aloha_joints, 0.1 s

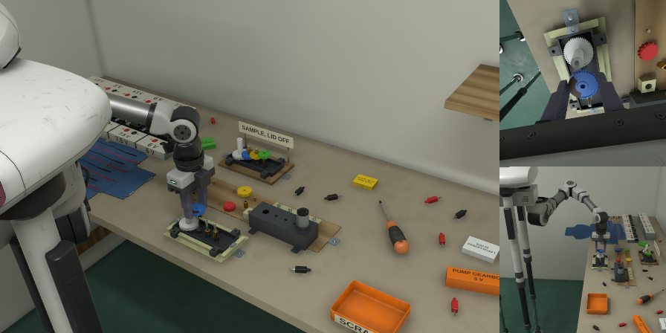R joints -61 108 102 127 82 70 36, 622 -1 84, -1 0 -100, 99 -14 -1, 41. Torso joints 642. Camera -229 -677 892, 72 44 -55, 49 -87 -6
[-1.067, 1.884, 1.782, 2.218, 1.426, 1.219, 0.622, 0.37, 0.642]

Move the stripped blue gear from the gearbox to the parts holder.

[-1.081, 1.904, 1.743, 2.217, 1.385, 1.240, 0.638, 0.36, 0.642]
